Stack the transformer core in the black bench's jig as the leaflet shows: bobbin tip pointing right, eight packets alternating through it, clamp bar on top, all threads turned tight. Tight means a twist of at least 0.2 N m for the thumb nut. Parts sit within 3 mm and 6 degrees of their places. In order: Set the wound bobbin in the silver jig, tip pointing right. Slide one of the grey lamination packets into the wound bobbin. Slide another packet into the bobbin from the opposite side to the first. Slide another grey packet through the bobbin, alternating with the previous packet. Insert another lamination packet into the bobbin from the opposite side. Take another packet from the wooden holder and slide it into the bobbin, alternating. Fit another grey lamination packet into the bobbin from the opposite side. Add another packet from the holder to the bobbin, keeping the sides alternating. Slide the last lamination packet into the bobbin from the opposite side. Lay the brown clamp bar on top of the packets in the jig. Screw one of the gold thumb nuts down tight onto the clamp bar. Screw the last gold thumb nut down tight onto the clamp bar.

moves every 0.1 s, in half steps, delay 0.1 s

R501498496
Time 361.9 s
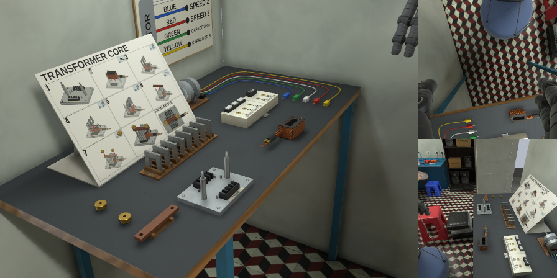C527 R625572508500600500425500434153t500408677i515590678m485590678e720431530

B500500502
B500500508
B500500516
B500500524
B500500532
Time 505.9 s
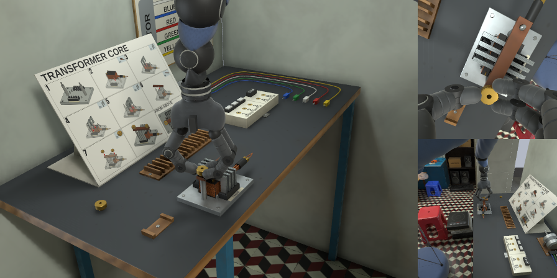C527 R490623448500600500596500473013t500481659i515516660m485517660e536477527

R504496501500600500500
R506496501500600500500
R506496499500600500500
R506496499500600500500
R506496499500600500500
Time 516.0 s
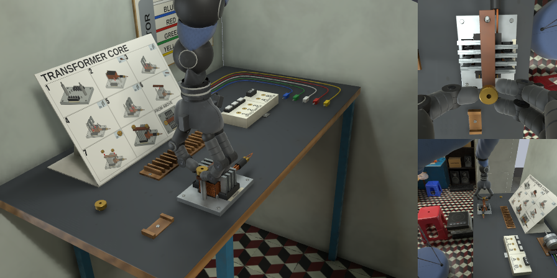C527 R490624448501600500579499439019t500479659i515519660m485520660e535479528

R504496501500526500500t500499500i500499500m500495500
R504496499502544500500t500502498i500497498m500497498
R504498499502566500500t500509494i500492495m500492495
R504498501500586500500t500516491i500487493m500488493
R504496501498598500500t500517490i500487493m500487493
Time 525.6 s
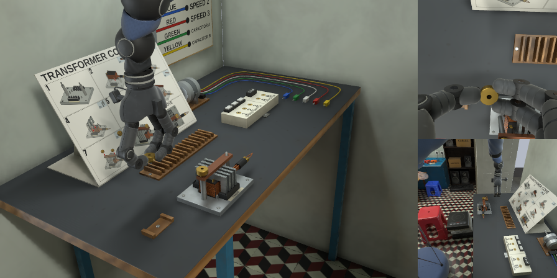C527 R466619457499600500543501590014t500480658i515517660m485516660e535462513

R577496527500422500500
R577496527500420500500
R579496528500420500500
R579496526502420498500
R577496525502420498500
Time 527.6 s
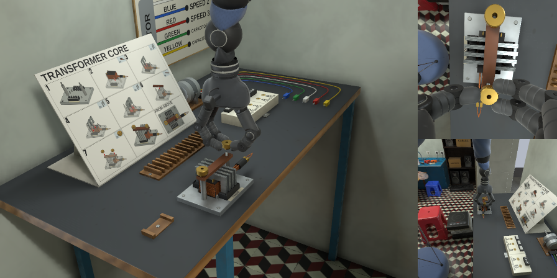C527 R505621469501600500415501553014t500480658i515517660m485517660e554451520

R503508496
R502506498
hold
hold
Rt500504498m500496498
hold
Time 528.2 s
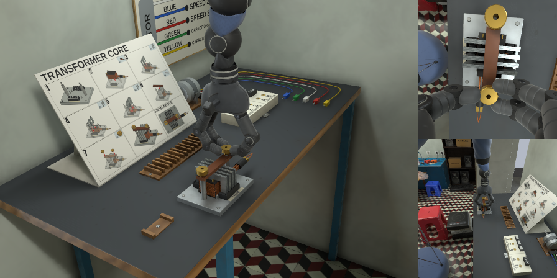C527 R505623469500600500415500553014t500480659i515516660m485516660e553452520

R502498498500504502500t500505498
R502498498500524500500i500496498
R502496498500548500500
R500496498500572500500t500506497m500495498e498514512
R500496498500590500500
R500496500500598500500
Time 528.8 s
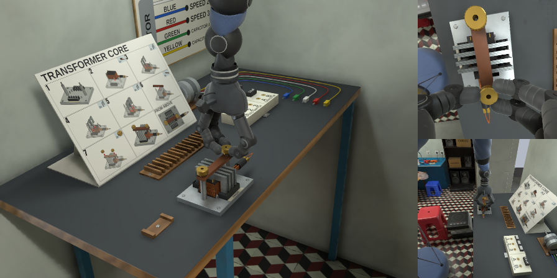C527 R505623469500600500436500576014t500480659i515516660m485516660e553453522

R500498500500600500500
R500496500500600500500e498516514
R500496500500598500500
R500496500500598498500
R500496502500600498500
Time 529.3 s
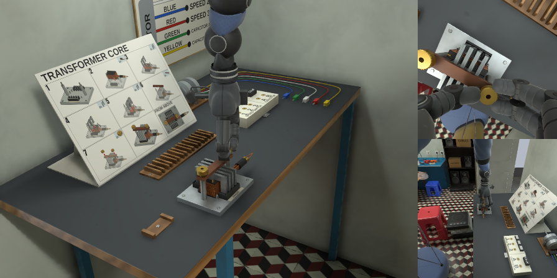C527 R504623469500600500520500598014t500480659i515516660m485516660e554457527

R500496502502600500500e498518516
R500496502502600500500
R500496502500600500500
R500496502500598500500e501520518
R500496502500598500500
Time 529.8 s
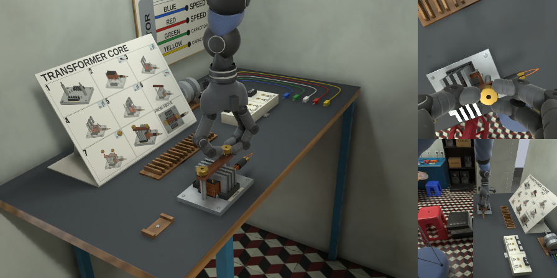C527 R504623469500600500593500536014t500480659i515516659m485516660e554462532

R500496502500600500500
R502496502500602500500e504518517
R502496502500600500500
R502496502500598500500
R502496502500600500500
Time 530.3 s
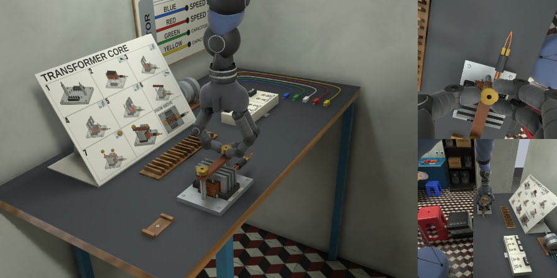C527 R504623469500600500585500448013t500481658i515516660m485516660e555467537

R504494501500600498500e500516512
R504494501500600498500
R504496501502598500500
R504494499502600500500
R504494499500600500500e502518514
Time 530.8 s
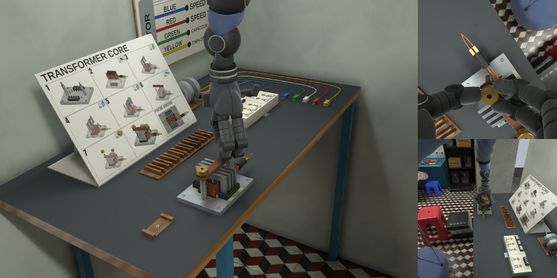C527 R504623470500600500511500401014t500481658i515516660m485517660e556471540

R504496499500598500500
R504494499500600500500
R504496499500600500500e502520514
R502496498500600500500
R503494496500600500500
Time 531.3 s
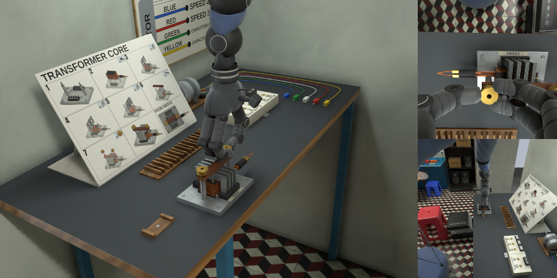C527 R505623469500600500429500430013t500481659i515516660m485516660e556475543

R501496496500600500500e498520512
R501496496498590500500
R500496498500554500500
R500496498500522500500
hold
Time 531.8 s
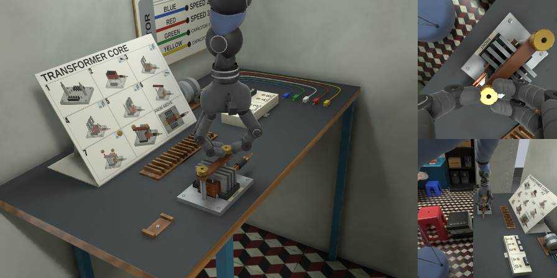C527 R505623469500600500400500491013t500480659i515516660m485516660e556478545

hold
R502496498500494500500t500504498i500498500m500496498
R502496498500488500500t500501500i500499500m500499500
R502496500500474500500t500499500i500501500m500501500
R502496500500456500500t500498500i500502500m500503500
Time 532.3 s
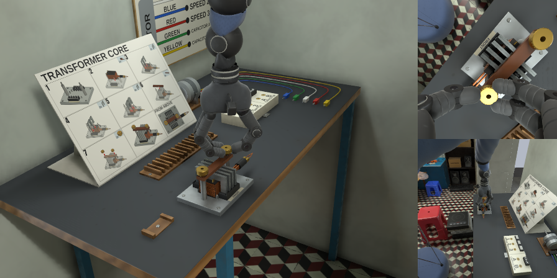C527 R505623469500600500401500488014t500479659i515516660m485516660e556478545

R504496501500432500500t500497500i500504500m500504500e501488494
R504496501500412500500t500497500m500504500
R502494500500402500500
R502496500500400500500i500501499
R502496502500400500500t500500499m500502500e499486490
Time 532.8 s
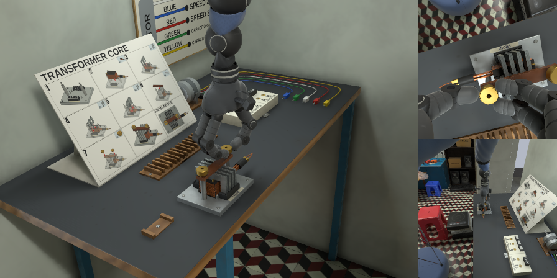C527 R505622469500600500426500432022t500476659i515520660m485520660e556475543

R502498500500402500500i500501500
R500496498500400502500t500501500
R500498498500402502500e497490490
R500496500500400500500i500501500
R498496498500402500500
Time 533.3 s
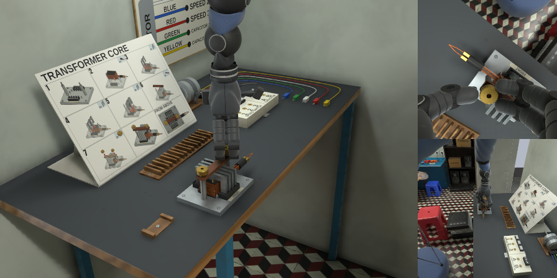C527 R505623470500600500518500402023t500476659i515521660m485522660e555469539

R498496498500400502500
R500498500500400502500e498488488
R500496498500400500500
R500496498500402500500
R502496498500402502500
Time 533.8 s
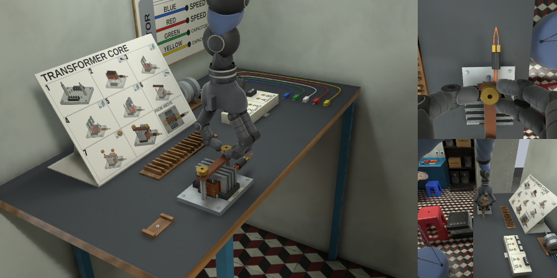C527 R504622469500600500584500446023t500476659i515522660m485522660e555466535

R504498499500402502500e498488488
R505498497500400500500
R503496496500400500500
R503496496500400500500e497490490
R504496499500402500500
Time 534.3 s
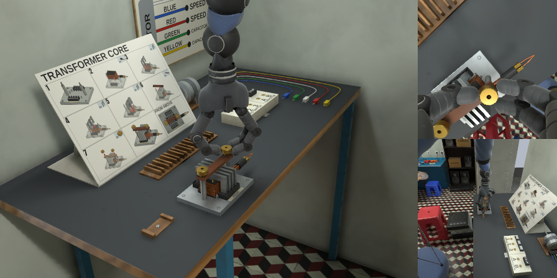C527 R504622469500600500591500542023t500476659i515522660m485522660e554461530

R505496497500402500500e498488488
R505496497498400502500
R504498499498402502500e498488488
R504498499500402500500
R504496499500402500500
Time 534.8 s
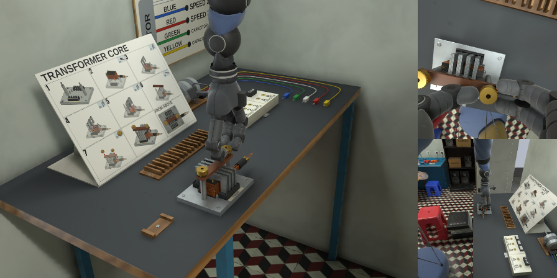C527 R504622469500600500523500597023t500476659i515522660m485522660e553456525

R505498497500400500500
R506496499500400502500
R506496501500400500500e498490486
R504496501500400500500
R504498499500410500500e496492487
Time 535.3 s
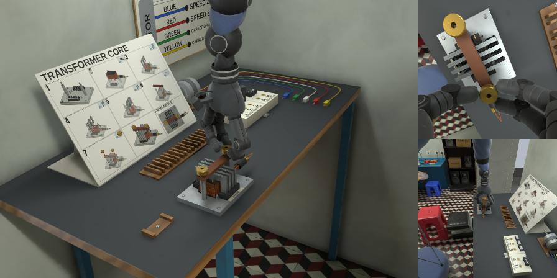C527 R505622469500600500437500578023t500476659i515522660m485522660e553453521

R504498499500444500500
hold
hold
Rt500501500m500499500
R502496498500504500500t500505500i500495501m500495500
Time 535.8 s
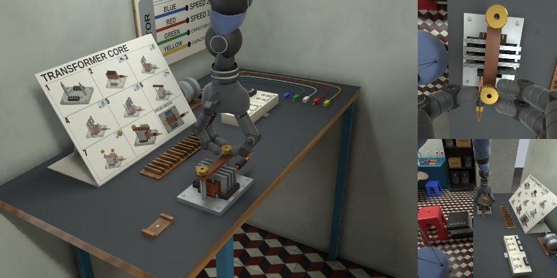C527 R505622469500600500415500553023t500476659i515522660m485522660e553452520

R502496498500510500500
R500496498500526500500t500505500i500495500m500495500
R500498500500544502500t500499500i500499500m500494500
R500498500500568502500t500500499i500498499m500499499e500514516
R500498500500588500500t500503497i500497498m500498498
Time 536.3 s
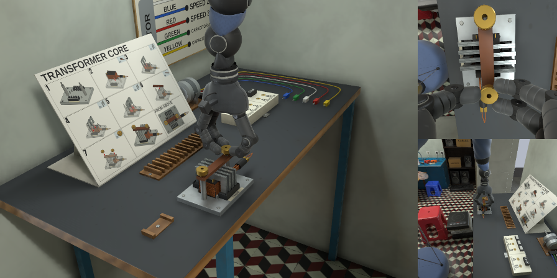C527 R505622469500600500430500572016t500479659i515518661m485516661e553453522

R500498498500596498500t500506496i500495497m500497497
R500498498500598500500e499518518
R500496500500598500500t500507497m500496498
R500496500500600500500i500496499
R500496500500600500500
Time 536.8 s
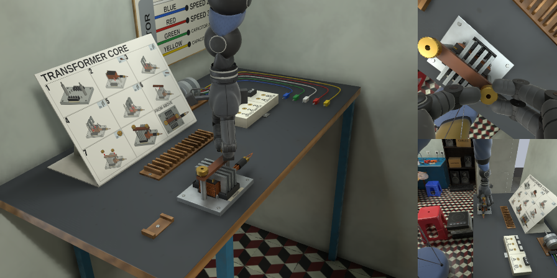C527 R504623469500600500502500600014t500480658i515516659m485516659e554456526

R500496502502600500500e498516516
R500496502502598500500t500506497
R500496502500600500500
R500496502500600500500e503520521
R502496502500600500500
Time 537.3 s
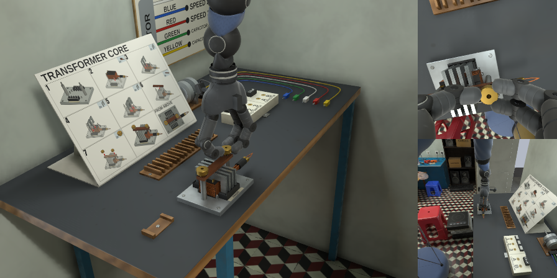C527 R504623469500600500580500560013t500480658i515516660m485516660e554461531

R502496502500600500500
R502496502500600500500e501518518
R502496502500600500500
R502496502500600500500
R502496502500598500500e502520516
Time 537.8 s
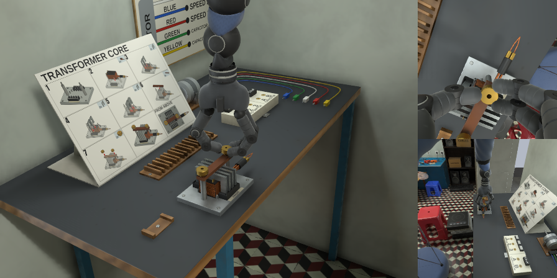C527 R504623469500600500593500464013t500481658i515516660m485517660e555466536

R502496500500598500500
R504496501500600500500
R504496501500598500500
R504496499500600498500e500518512
R504496499500600498500
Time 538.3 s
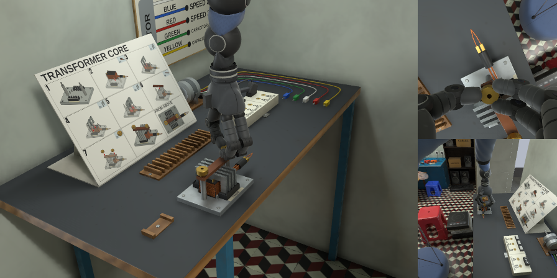C527 R504623470500600500530500404013t500481658i515516660m485517660e556470539

R504496499500600500500
R504496499500600500500e502520516
R506496499500600500500
R505496497502600500500
R503496496500600500500e499520510
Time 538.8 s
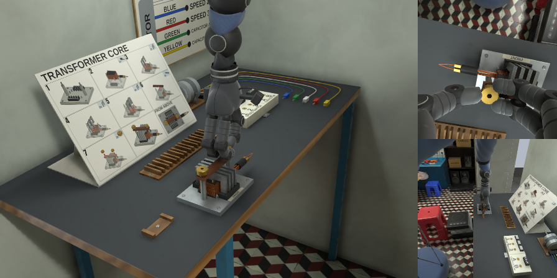C527 R505623470500600500450500413013t500481658i515516660m485517660e556473542

R503496496500598500500
R503496496500600500500
R503498496500590500500
R502498498500556500500
hold
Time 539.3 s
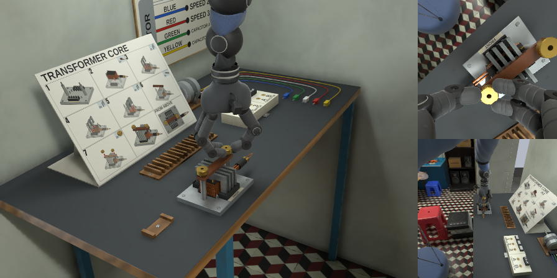C527 R505623469500600500401500484013t500481658i515516660m485516660e556478545

hold
hold
R502496498500496500500t500502499i500498499m500498499
R502496498500490500500t500499500i500501500m500501500
R502496500500476500500t500498500i500502500m500502500e501496496
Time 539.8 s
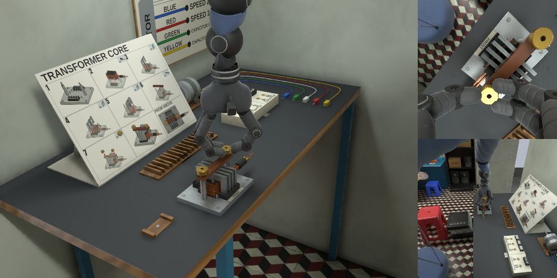C527 R505623469500600500400500492013t500481658i515516660m485516660e556478545

R502496500500458500500t500497500i500503500m500503500
R502496500500432500500t500497500i500503500m500504500
R502496500500412500500
R502496500500402500500e499486490
R502496500500402500500i500501500
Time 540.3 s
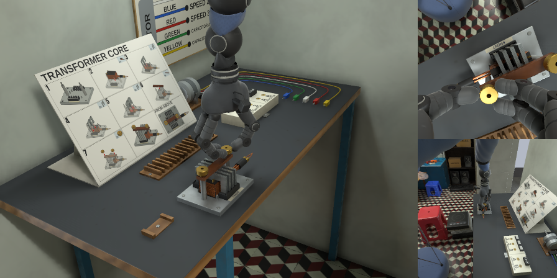C527 R505623469500600500421500439022t500477658i515520660m485521660e556475543

R502496500500400500500
R500498500500400500500i500501500e497488492
R500498500500400502500i500501500
R500496500500400502500
R500496498500400500500e495490489
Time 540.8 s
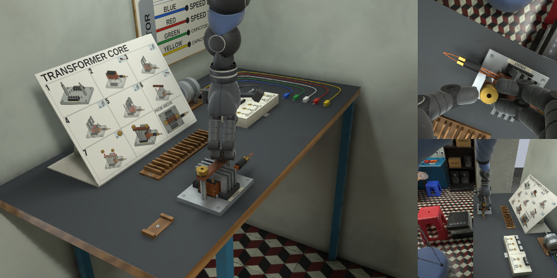C527 R504623470500600500500500400023t500476659i515521660m485521660e556471540

R500496498500400500500
R498498498500402502500e496488487
R500498498500400502500
R500496498500402500500
R502496498500402500500
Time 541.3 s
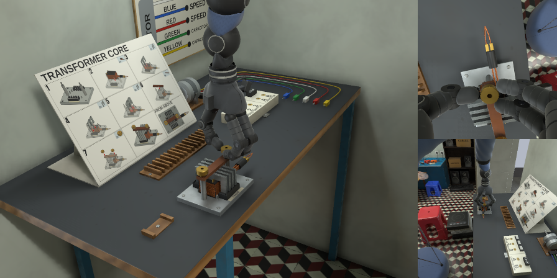C527 R504623469500600500579500438023t500476659i515521660m485521660e555466536

R502496498500400500500e498488488
R502498498500400502500
R503498496500402502500e496488487
R504496499500402500500
R503496496500402500500
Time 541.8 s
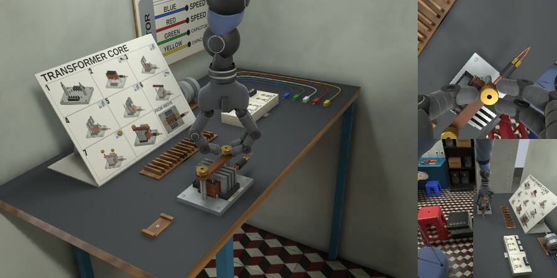C527 R504623469500600500597500525023t500476659i515521660m485521660e554462531

R503498496500402500500e496490487
R504498499500400500500
R504496499500400500500e498488488
R504496499498400500500
R504498499498402500500e499490490
